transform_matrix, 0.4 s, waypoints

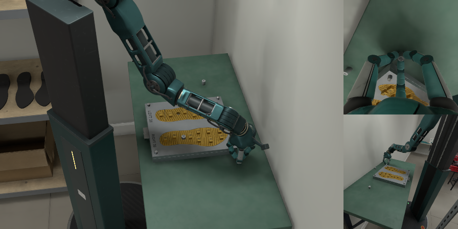R 254 -431 25, 0 0 -100, -91 42 0, 13, tips 0 -15 153, 13 8 153, -13 7 153. Base. Camera -733 -1008 1339, 52 49 -70, 68 -73 0
matrix: -0.423 -0.906 0.002 0.254 -0.906 0.423 0.001 -0.431 -0.002 -0.001 -1.000 0.025; gripper: 0.013; thumb: 0.000 -0.015 0.153; index: 0.013 0.008 0.153; middle: -0.013 0.007 0.153
base: 0.000 0.000 0.000

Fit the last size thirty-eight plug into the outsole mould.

matrix: -0.422 -0.906 0.002 0.255 -0.906 0.422 0.003 -0.430 -0.003 0.000 -1.000 0.047; gripper: 0.000; thumb: 0.000 -0.008 0.150; index: 0.007 0.004 0.149; middle: -0.005 0.002 0.149
base: 0.000 0.000 0.001
